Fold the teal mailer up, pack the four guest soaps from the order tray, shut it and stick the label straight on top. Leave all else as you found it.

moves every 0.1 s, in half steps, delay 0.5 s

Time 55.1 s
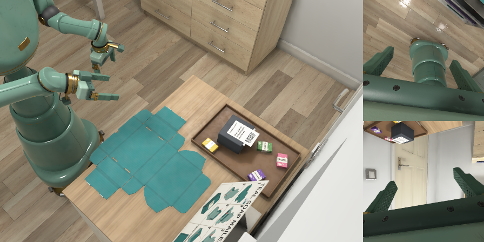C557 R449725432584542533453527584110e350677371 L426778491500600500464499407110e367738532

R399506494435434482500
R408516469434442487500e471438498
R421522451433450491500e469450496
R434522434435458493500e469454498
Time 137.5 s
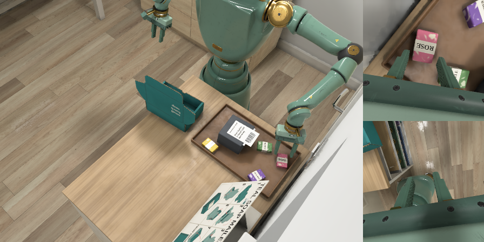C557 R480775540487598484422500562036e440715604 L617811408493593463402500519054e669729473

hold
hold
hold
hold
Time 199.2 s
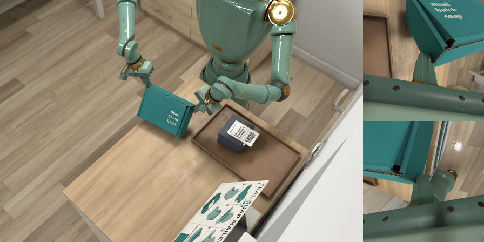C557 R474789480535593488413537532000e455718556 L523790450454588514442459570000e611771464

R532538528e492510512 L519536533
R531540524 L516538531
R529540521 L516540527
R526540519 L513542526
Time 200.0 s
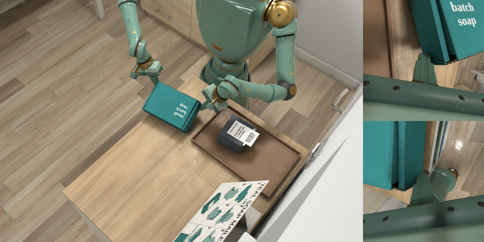C557 R483802492535593488413537532000e451720563 L532802461454588514442459570000e621780472

R511512502 L498516511e499514515
R508506500 L498510509e496512513
R508502498
hold
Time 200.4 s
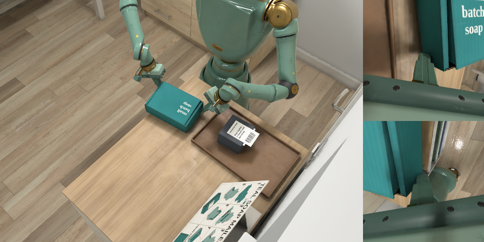C557 R485809494535593488413537532000e450724564 L534810464454588514442458570000e625783476

R508498498
hold
hold
R504498501 L499500504
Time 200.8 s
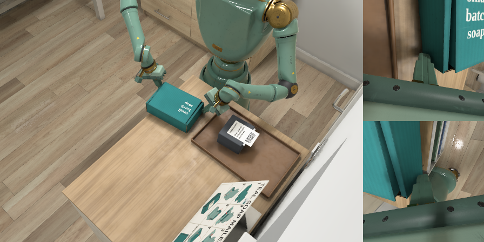C557 R486812495535593488413537532000e450726563 L535812464454588514442458570000e626785479

R498494502 L502498502
R493480504498502500500 L508488500
R487460505499504504500 L512472500
R484432503500506508500 L516452501500498498500
R491416496498510513500 L518438507499494496500
R510424480500514518500 L520434516497480486500
R533444463500516520500 L526438525493468477500
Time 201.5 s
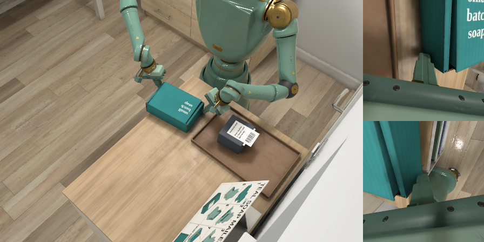C557 R485811496535593488413537532000e450726564 L535812464454587515442458570000e626785479

R553466449498516523500 L525454524493468477500e487454458
R562484445498516523500 L518470517497476484500
R561504447499514516500 L508484511498486490500
R554516453498510511500
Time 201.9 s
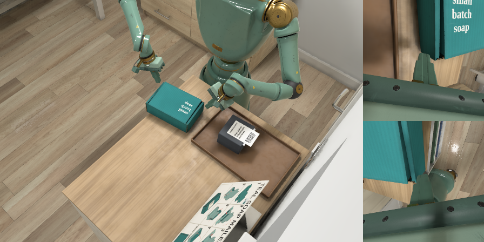C557 R483797495527595485413531537000e449717567 L539802465455589512439460568000e629780474

R538518464499504506500e544506454
R526514476499502504500
R514508489
hold
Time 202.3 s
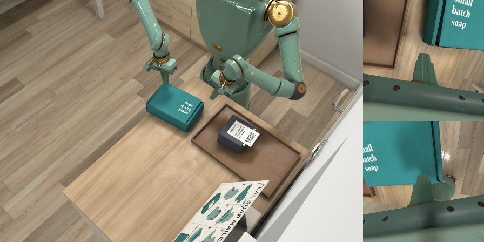C557 R494791484510598482414517547000e459707555 L543793469467594501421472555000e628771466

hold
hold
hold
R500504500
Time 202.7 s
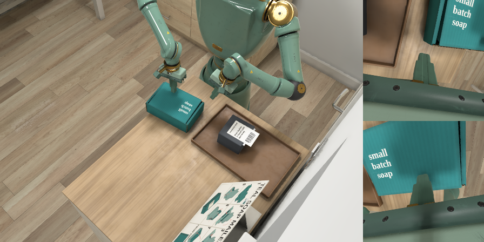C557 R501795477505598482415514550000e468707545 L543793469468595500421473555000e627770464

R500508500
R500510502
R500510502
R502512502
R502514500
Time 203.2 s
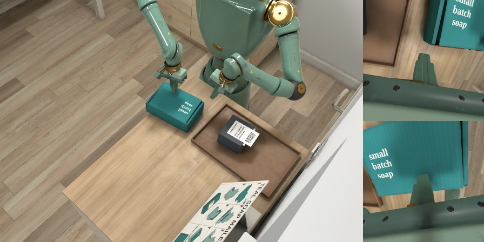C557 R501795477505598481415514550000e469708545 L543793470468595500421473555000e627770465

R500512500
R500510500
R500508500
R500508500
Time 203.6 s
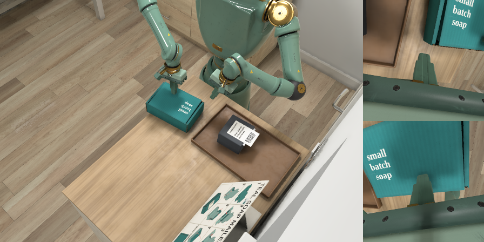C557 R501797477505598481415514550000e469709544 L543793470468595500421473555000e627770465

hold
hold
hold
R500490500
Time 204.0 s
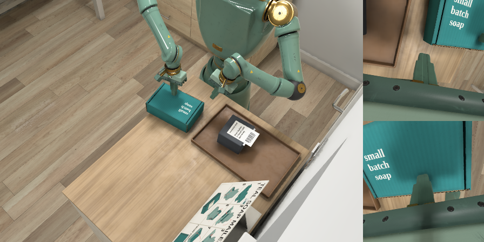C557 R501799477505598481415514550000e469711544 L543793470468595500421473555000e627770465

R498480498
R482468489498504500500
R460464475498508500500
R432468456498512502500 L495502505500502498500
R411478442496514503500 L485506509499504496500
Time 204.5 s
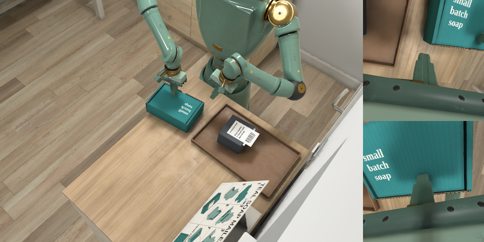C557 R501800477505598482415514550000e469711544 L543793470468595500421473555000e627770465

R405492433496514503500 L469512520498508488500
R409506433498510502500 L457520531498512482500
R425528440 L453530532498512482500
R446548454 L462540524497510486500e439518510
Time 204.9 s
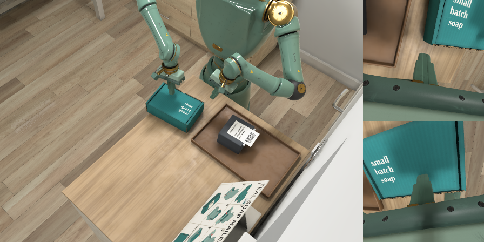C557 R497795475504598480416514553000e468709545 L543793470468595500421473555000e627770465

R475560478 L476544511498506492500e467530521
R496564501 L487546498e489532525
R505548513 L493534483e500522520
R504528522 L493520473e500512512
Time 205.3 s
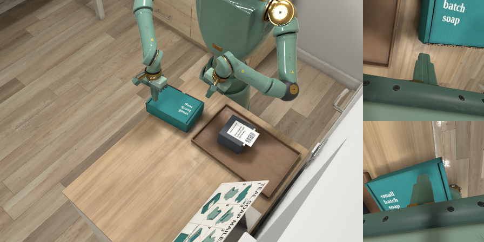C557 R478792461501598479421514560000e471716541 L537796474476597501422480559000e617770463

R497510525 L492508459e498502502
R489504529498502500500 L494504448500500500500e495498497
R486500531 L490500441e491494496
R487498535500500500500 L488498439e485492495
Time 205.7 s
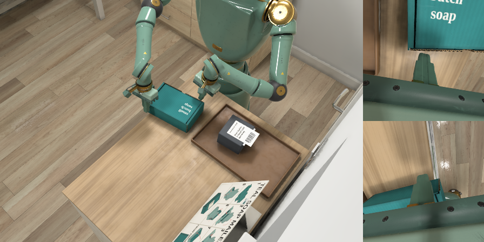C557 R471804456501598479421513560000e477729536 L531805476483599501424486563000e609774466

R492498540 L484498438e481492496
R498498543 L480498441e475492497
R507498545 L478498443
R516498548 L482498449
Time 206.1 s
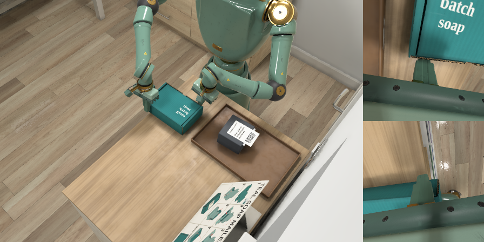C557 R471808461500598478421514560000e471727540 L530808468483599501424486563000e608776467

R529500551 L481498455
R540498549 L481496457
R550498545 L480498459
R555498540 L480498463
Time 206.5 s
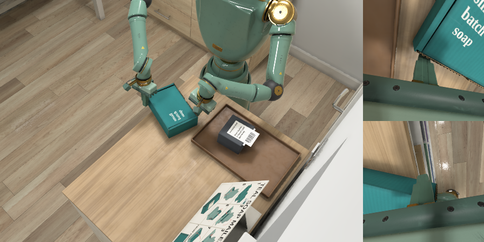C557 R469808469500598478421514560000e464723546 L526808455483599502424486563000e604774466

R562498534e507474496 L477498466
R566500532 L475498468
R566498522 L472498473
R564498516 L469498478
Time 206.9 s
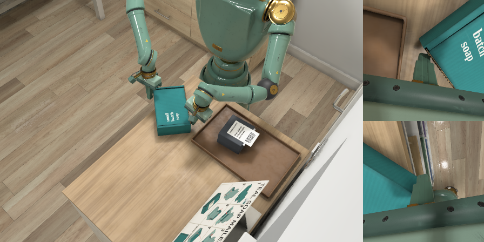C557 R474808479500597478421514560000e459717552 L522808444483599501424486563000e598771465

R561498510 L468498484
R555500507 L469498488
R539500502 L476498493
R525500501 L483498495
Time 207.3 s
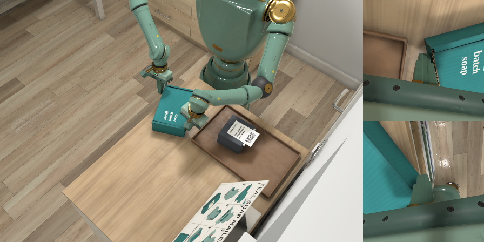C557 R487808487500597478421514560000e460712552 L517808437483599501424486563000e591768465

R513498502 L491500498500500500500
L498498500
hold
hold
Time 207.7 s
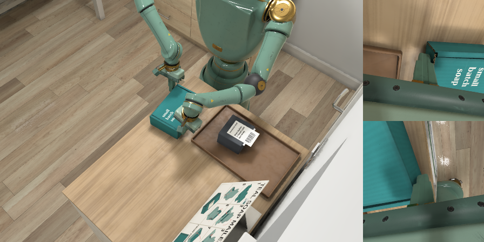C557 R499808489500598478421513560000e464711548 L510808432483599501424486563000e583764465

R496494503 L504492497
R493484507 L507482495
R490460510 L511460492
R489438508 L515438493
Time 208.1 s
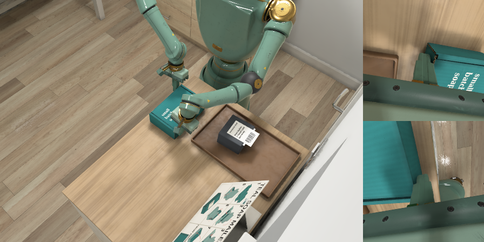C557 R503808489500598478421514560000e466711546 L508808432483599501424486563000e580763466

R487420505 L519420494496504501500
R484416499502500498500 L529416494492510500514
R469428486507500495500 L560428492480522500508
R452444475509500494500 L592442490467534498514
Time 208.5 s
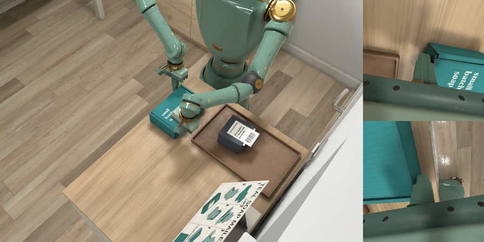C557 R502806490500598478421514560000e465710547 L509806431483599501424486563000e581762465

R449460469511500492500 L616458489459542498500e622524486
R452470473509500492500 L626464489455548499521e634528498
R468482482505500495500 L627472493453550499500e643528512
R486492493 L624482498451550498505e649526529
